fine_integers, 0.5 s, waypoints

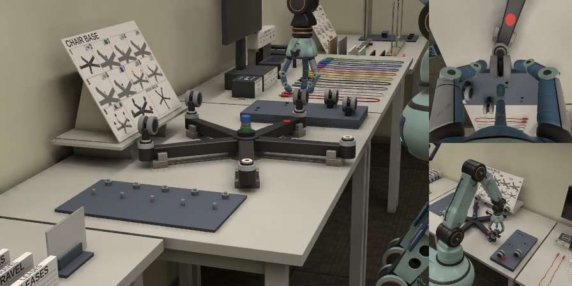R 377 -45 137, 0 3 -100, 87 -50 -2, 56, tips 0 -36 147, 31 18 146, -31 19 147. Base. Camera -111 2016 582, 34 -90 -28, -94 -34 -2
37685,-4462,13718,-26928,-15619,-290,5616,0,-3594,14654,3098,1780,14641,-3148,1861,14670,0,0,0

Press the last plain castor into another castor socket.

36321,-10776,15854,-26857,-15730,-274,5670,0,-3588,14630,3150,1840,14632,-3092,1797,14677,-10,-26,0
